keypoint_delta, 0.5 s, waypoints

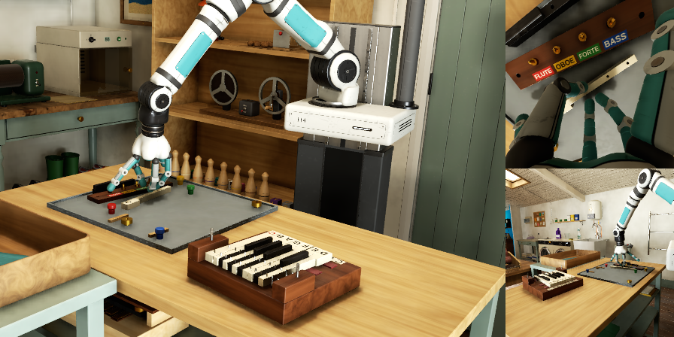R -258 506 1629, -8 99 15, 86 14 -49, 19, tips 0 -18 147, 113 -36 129, 10 14 147, -10 14 146, -112 -36 129. Base. Camera 1358, 1 26 96, 100 -5 0

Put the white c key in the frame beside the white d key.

R500523498t500500500i499500501m500500500r500500500l500500501 B500500500
